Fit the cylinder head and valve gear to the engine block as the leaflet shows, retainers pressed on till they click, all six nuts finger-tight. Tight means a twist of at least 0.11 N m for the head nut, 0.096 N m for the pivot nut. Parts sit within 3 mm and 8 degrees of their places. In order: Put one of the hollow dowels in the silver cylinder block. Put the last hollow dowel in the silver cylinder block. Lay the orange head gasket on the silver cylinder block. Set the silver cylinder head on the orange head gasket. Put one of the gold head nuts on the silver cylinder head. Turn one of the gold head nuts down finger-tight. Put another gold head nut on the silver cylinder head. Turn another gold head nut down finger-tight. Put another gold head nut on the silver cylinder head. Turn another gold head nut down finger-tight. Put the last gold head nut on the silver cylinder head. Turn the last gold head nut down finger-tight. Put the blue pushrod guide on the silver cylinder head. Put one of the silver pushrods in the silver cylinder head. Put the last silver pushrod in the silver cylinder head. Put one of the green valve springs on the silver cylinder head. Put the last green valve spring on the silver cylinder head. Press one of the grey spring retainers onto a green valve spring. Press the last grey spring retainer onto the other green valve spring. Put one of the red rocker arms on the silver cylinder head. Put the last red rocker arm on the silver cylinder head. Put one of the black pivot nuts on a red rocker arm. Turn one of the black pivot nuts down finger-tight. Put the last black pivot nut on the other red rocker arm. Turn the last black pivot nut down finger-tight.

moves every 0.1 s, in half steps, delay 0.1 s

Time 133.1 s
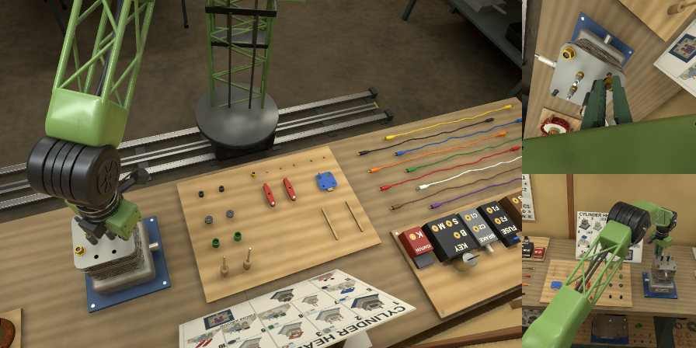C558 R443665311500600500591500459012e465553413

R500502500
R500506500
R500512500
R499516498
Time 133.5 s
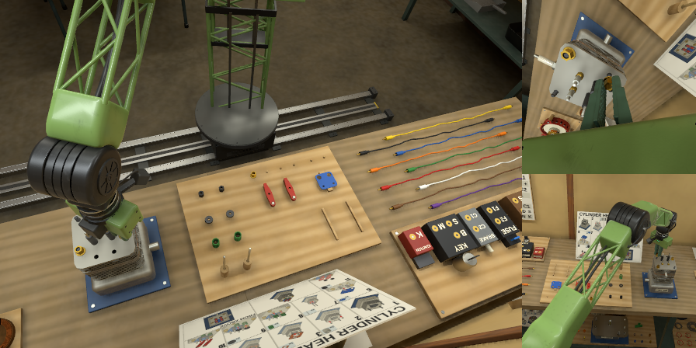C558 R443666311500600500591500459012e464553413

R500516500
R500516500
R500514500
hold
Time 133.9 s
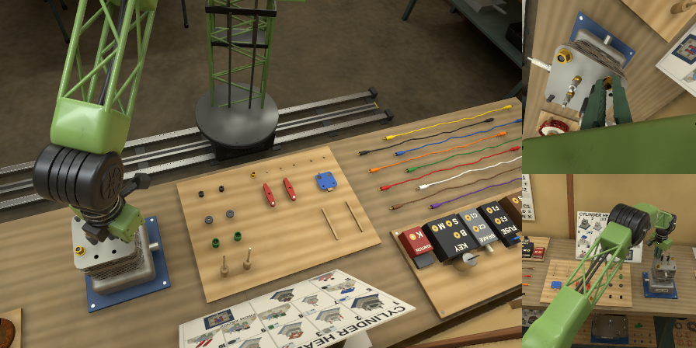C558 R443669311500600500591500459012e464555412

R500502500
hold
hold
R500502500500534500500
R500502500500568500500
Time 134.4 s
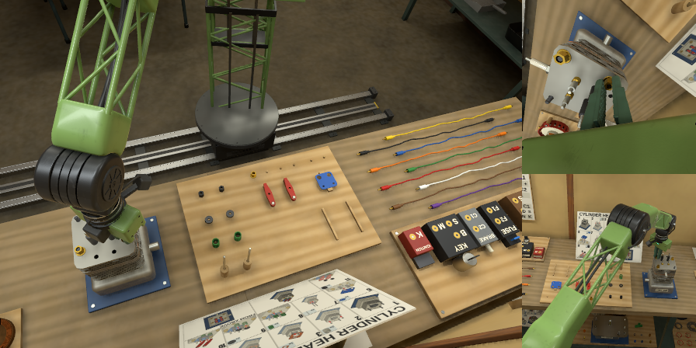C558 R443670311500600500590500456012e464555412

R500502500500580500500
R500502500500582500500
R500502500500582500500
R500502500500582500500
